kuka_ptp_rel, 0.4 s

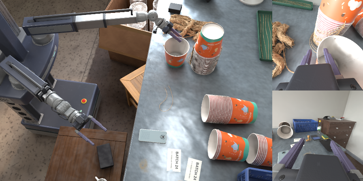R joints 28 3 8 0 -6 0, 622 -474 1015, 88 -47 -10, -47 -88 0, 80. L joints 14 167 174 29 -44 -19, 956 305 895, 78 -16 -61, 0 -97 25, 36. Torso joints 551. Camera 950 -836 2199, -14 47 -87, 98 18 -6

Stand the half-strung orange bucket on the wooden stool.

L: PTP_REL {A1 -0.02, A2 -0.1, A3 -0.1, A4 -0.12, A5 -0.12, A6 0.12}
L: GRIP(0.0)
